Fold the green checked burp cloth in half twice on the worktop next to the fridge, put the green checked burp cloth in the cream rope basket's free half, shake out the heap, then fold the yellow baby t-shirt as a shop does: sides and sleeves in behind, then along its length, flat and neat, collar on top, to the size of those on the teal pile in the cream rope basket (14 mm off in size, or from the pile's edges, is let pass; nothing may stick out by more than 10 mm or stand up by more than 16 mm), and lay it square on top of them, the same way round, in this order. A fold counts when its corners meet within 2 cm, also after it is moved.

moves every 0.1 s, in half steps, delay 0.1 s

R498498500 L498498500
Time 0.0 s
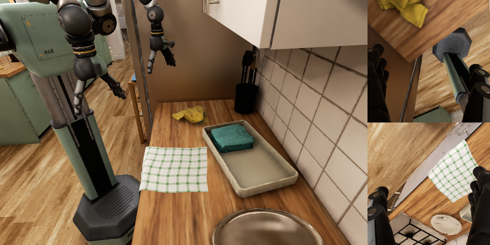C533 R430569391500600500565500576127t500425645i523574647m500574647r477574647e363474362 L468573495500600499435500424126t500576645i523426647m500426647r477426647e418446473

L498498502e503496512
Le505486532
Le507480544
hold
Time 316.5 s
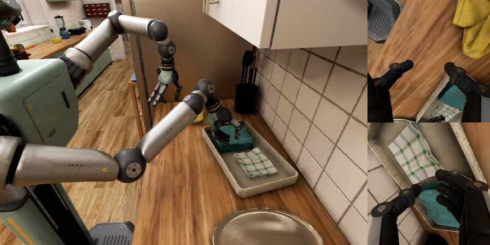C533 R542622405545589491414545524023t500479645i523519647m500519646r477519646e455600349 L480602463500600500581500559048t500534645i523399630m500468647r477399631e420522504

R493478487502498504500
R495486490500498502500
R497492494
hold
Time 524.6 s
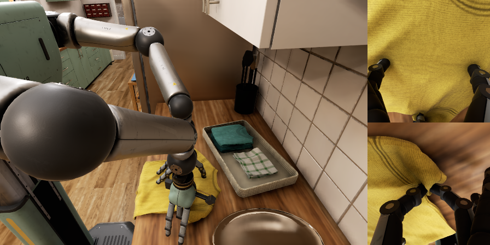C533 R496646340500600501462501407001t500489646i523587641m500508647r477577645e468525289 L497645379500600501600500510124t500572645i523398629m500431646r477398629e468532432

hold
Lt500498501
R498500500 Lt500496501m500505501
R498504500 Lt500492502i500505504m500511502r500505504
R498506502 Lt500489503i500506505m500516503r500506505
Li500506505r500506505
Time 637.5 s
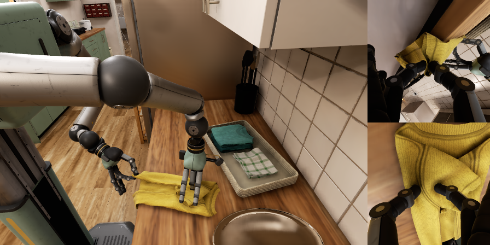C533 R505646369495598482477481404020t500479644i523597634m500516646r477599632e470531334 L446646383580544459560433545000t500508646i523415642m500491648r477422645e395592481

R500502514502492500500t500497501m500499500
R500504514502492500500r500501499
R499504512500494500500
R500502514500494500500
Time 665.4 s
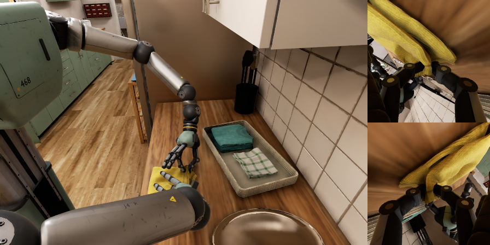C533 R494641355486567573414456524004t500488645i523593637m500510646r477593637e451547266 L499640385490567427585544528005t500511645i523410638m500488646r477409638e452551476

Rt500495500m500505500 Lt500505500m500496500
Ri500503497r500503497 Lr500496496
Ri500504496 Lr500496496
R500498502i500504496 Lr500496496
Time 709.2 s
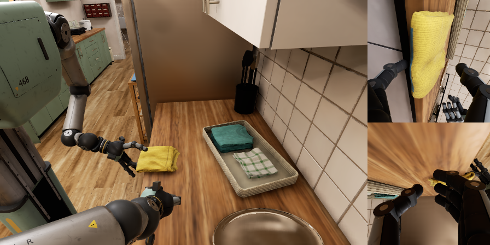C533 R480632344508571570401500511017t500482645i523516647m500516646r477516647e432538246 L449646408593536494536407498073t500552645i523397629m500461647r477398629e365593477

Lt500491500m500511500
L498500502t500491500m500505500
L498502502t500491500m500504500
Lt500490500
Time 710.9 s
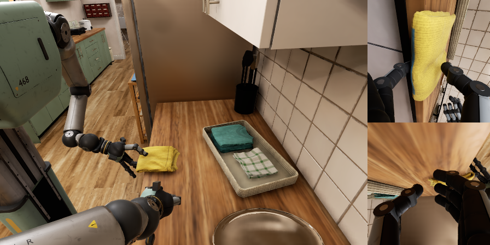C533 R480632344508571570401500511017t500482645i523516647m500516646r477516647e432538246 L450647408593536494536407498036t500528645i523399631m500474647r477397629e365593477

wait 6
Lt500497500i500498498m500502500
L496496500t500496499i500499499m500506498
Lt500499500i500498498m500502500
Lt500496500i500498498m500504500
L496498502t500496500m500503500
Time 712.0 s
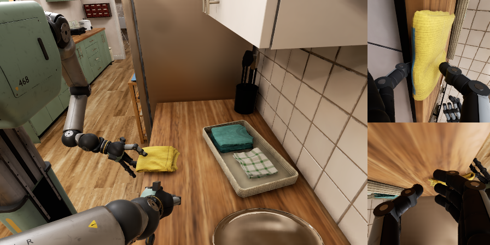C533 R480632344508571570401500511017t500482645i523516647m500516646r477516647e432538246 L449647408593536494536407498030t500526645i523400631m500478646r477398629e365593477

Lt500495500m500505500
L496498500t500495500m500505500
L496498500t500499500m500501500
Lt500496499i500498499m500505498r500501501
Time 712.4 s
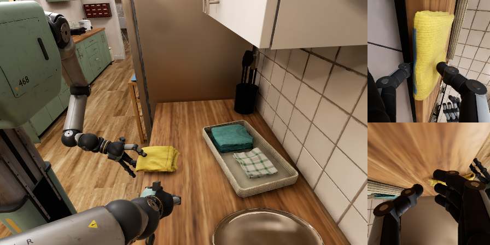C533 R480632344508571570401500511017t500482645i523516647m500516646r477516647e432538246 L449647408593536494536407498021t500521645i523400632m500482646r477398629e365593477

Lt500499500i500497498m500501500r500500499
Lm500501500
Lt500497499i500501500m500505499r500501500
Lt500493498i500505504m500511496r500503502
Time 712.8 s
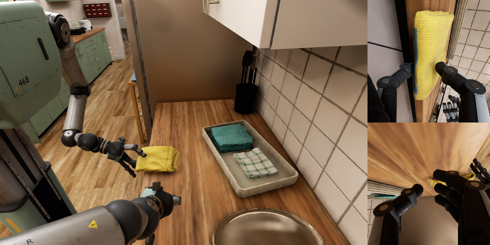C533 R480632344508571570401500511017t500482645i523516647m500516646r477516647e432538246 L449647408593536494536407498018t500519645i523398630m500484646r477401632e365593477

Lt500500501i500499499m500499501r500496496
Lt500501501m500496502r500494495
L496498500t500499500m500500501r500493494
Lt500495498i500499499m500509497r500498498
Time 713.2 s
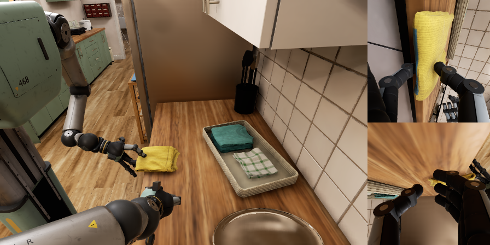C533 R480632344508571570401500511017t500482645i523516647m500516646r477516647e432538246 L449647408593536494536407498014t500517645i523401633m500486646r477401633e365593477

Lt500492497i500504503m500513495r500505504
Lt500499501i500497497m500498501r500498498
Lt500501501m500498502
L498498502t500498500i500495496m500503500r500500499
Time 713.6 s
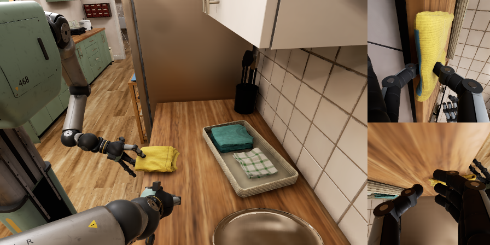C533 R480632344508571570401500511017t500482645i523516647m500516646r477516647e432538246 L449647408593536494536407498005t500514644i523404635m500491645r477401632e365593477

Lt500494498i500501500m500510496r500506505
L496498502502500500500i500504503m500508497r500506505
Li500506505m500507497r500506505
L498500500t500494498i500507505m500507497r500507505
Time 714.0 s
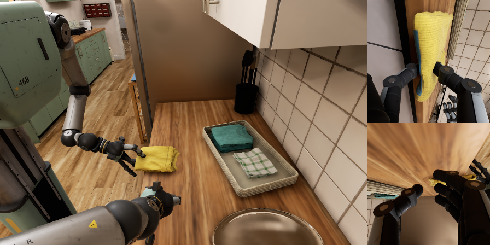C533 R480632344508571570401500511017t500482645i523516647m500516646r477516647e432538246 L448646408593536494536407497002t500513644i523405635m500493645r477404635e364593477

L498500500i500507504m500508497r500507504
Lt500494498i500506504r500507504
L496500500i500506503m500509496r500507504
Lt500493498i500507504r500507504
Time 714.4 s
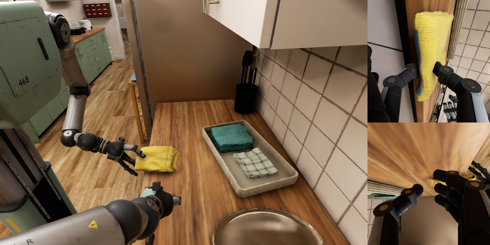C533 R480632344508571570401500511017t500482645i523516647m500516646r477516647e432538246 L448647408593536494536407497002t500513644i523412640m500493645r477412640e364593477

Li500505503r500507504
Li500505502r500507504
Lm500510496
hold
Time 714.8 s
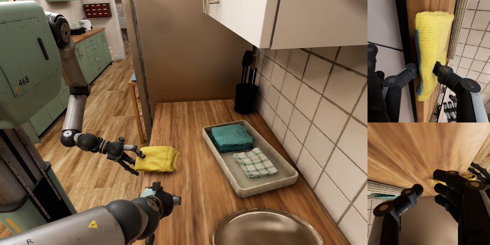C533 R480632344508571570401500511017t500482645i523516647m500516646r477516647e432538246 L448647408593536494536407497002t500512644i523419644m500493645r477420644e364593477

Li500502501
Lt500493497
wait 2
L498498502
L498496502
L500492502498502502500
L500490500498502504500
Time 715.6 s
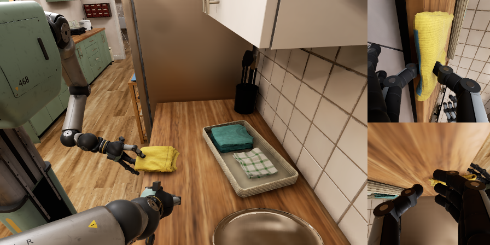C533 R480632344508571570401500511017t500482645i523516647m500516646r477516647e432538246 L448646408593536494536407497002t500512644i523422645m500493645r477422645e364593477

L500488500499504506500
L500484502499504508500
L502484502499504508500
L502484502499504508500
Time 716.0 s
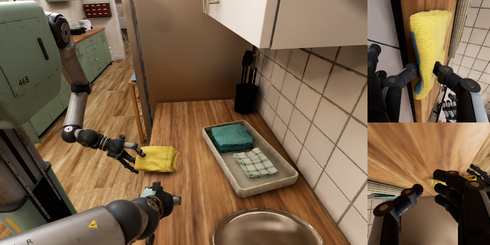C533 R480632344508571570401500511017t500482645i523516647m500516646r477516647e432538246 L449644408591540491540408497002t500512644i523422645m500493645r477422645e365591480

L504484502499504508500
L504482500499504508500
L504482500499504508500
L504482500499504508500
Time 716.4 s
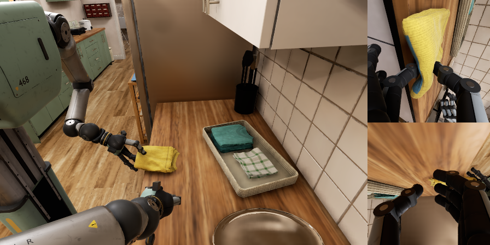C533 R480632344508571570401500511017t500482645i523516647m500516646r477516647e432538246 L450641408589545489545411497002t500512644i523422645m500493645r477422645e367589484

L504484502499504508500
L506484501499506508500
L506484499499506508500
L506482499499504510500
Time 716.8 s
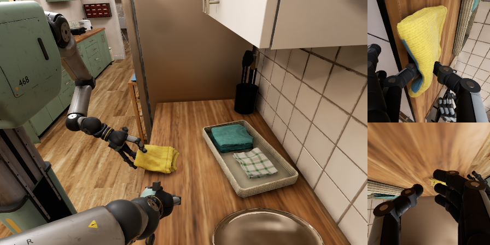C533 R480632344508571570401500511017t500482645i523516647m500516646r477516647e432538246 L451637407584551485551414495002t500512644i523422645m500493645r477422645e369587487

L504482500499504510500
L506482501499504508500
L506484501499504508500
L506484499499504508500
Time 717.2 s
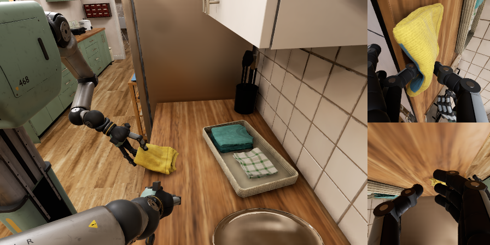C533 R480632344508571570401500511017t500482645i523516647m500516646r477516647e432538246 L453634407580557482557418494002t500512644i523422645m500493645r477422645e372585490

L506484499499504508500
L506482499499504508500
L506484499499504506500
L508482499501502506500
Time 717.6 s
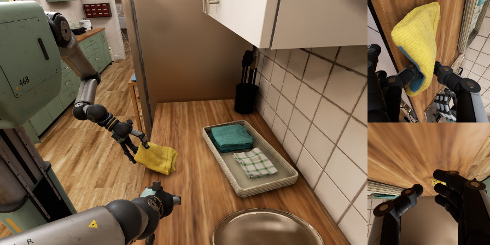C533 R480632344508571570401500511017t500482645i523516647m500516646r477516647e432538246 L454631407576562480562422493002t500512644i523422645m500493645r477422645e375584493

L508484499501502506500
L510484499501502506500
L510484499501502506500
L510484499499502508500
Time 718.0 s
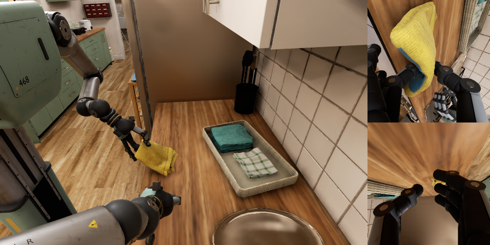C533 R480632344508571570401500511017t500482645i523516647m500516646r477516647e432538246 L457627406573565479565425492002t500512644i523422645m500493645r477422645e378583494

L510484499499504508500
L510484499501504506500
L512482497501502506500
L512482497499502506500
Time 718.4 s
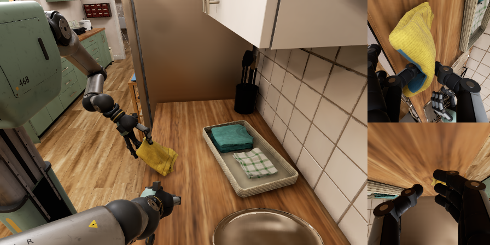C533 R480632344508571570401500511017t500482645i523516647m500516646r477516647e432538246 L459624406568569477569429490002t500512644i523422645m500493645r477422645e383581496

L512482497499504506500
L512484497501504506500
L513482493499504506500
L511484493499502508500e544470519
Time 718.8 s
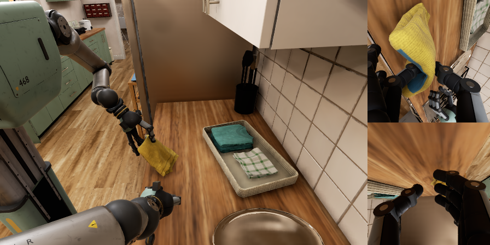C533 R480632344508571570401500511017t500482645i523516647m500516646r477516647e432538246 L463621405565572476572432489002t500512644i523422645m500493645r477422645e389576500

L507488493499502508500e547480509
R498498500 L506490495501504506500e542494497
L504492502501504506500e539506486
L506492503501502506500e542516475
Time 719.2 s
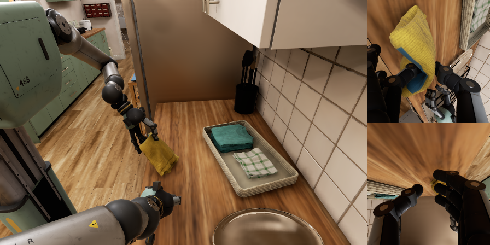C533 R480632344508571570401500511017t500482645i523516647m500516646r477516647e432538246 L466617404561575475575435488002t500512644i523422645m500493645r477422645e398572502

L508494503501500506500e543518469
L508494503503502506500e543514471
L506496501503502506500e536508478
L504498502e525504485
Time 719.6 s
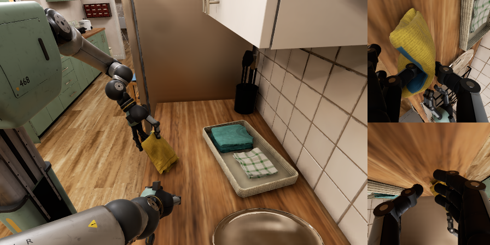C533 R480632344508571570401500511017t500482645i523516647m500516646r477516647e431538245 L468615404558577475577438487002t500512644i523422645m500493645r477422645e406575497

Le515502492
L496500502500500502500
hold
hold
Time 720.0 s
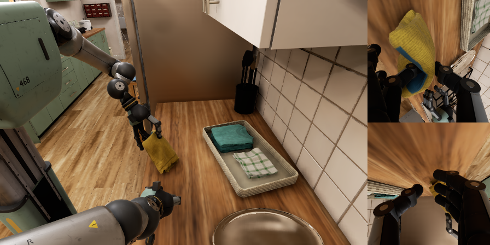C533 R480632344508571570401500511017t500482645i523516647m500516646r477516647e431538245 L469615405557579475578439487002t500512644i523422645m500493645r477422645e410575495

hold
hold
L498498500
hold
L500498500
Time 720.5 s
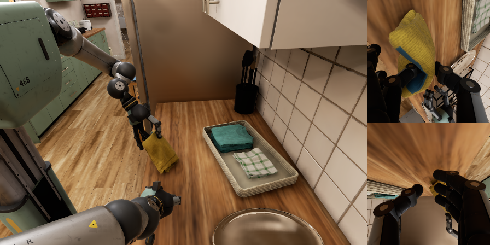C533 R480632344508571570401500511017t500482645i523516647m500516646r477516647e431538245 L469615405556579475579440487002t500512644i523422645m500493645r477422645e410575495

L502496500500500502500
L506494497500500504500
L510490497501498506500e556488480
L513488493501498510500e585454487
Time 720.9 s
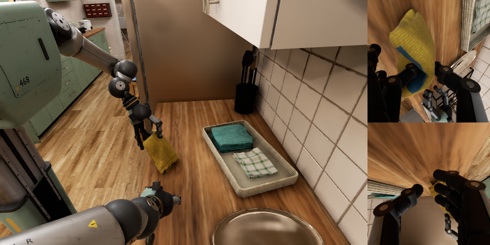C533 R480632344508571570401500511017t500482645i523516647m500516646r477516647e431538245 L470614404555580475580441487002t500512644i523422645m500493645r477422645e414575493

L518486496503498512500e604416497
L518486500503498512500e592408498
L518486502503496514500e576420492
L516484500503496514500e559436486
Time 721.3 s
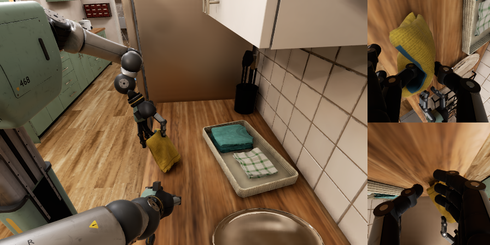C533 R480632344508571570401500511017t500482645i523516647m500516646r477516647e431538245 L474612403549584478584448488002t500512644i523422645m500493645r477422645e432561492

L516482498503498514500e547446485
L516482498503498514500e541452486
L518482498502496514500e534454484
L516484496502496514500e529460487
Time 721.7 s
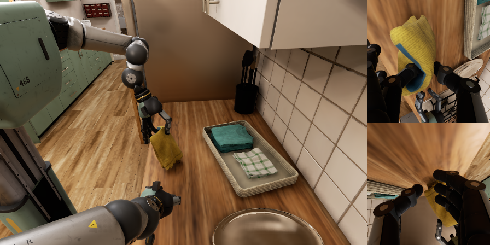C533 R480632344508571570401500511017t500482645i523516647m500516646r477516647e431538245 L478608403540589481590457489002t500512644i523422645m500493646r477422645e443548488

L516484498503498514500e527462485
L514484498503498512500e525464485
L512484499501496512500e521466486
L512484499501492512500e522462482
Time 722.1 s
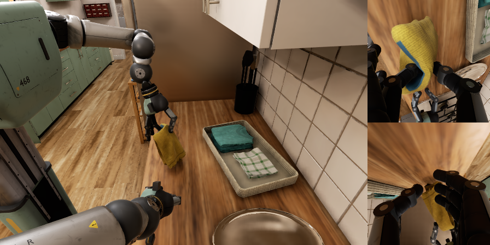C533 R480632344508571570401500511017t500482645i523516647m500516646r477516647e431538245 L482605402532593483594466490002t500512644i523422645m500492646r477422645e449540485

L512484501503488512500e522462483
L514484498503486510500e522464480
L512484499501486510500e518466480
L512484499501486510500e516468482
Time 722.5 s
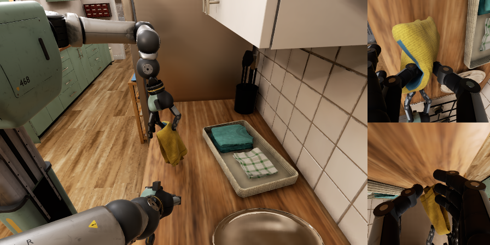C533 R480632344508571570401500511017t500482645i523516647m500516646r477516647e431538245 L485602401525596487597474498002t500512644i523422645m500492646r477422645e454532482

L510484501501486510500e514470482
L508484501503486510500e514470482
L508486501503486508500e512474483
L506488499501488506500e509478487
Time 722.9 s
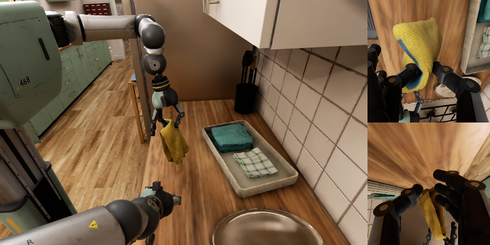C533 R480632344508571570401500511017t500482645i523516647m500516646r477516647e431538245 L487599401519598491598481508002t500512644i523422645m500492646r477422645e457525478

L504490500501492506500e509476487
L502494502500494504500e507478491
L500494502500496502500e504482496
L498496502e502488500
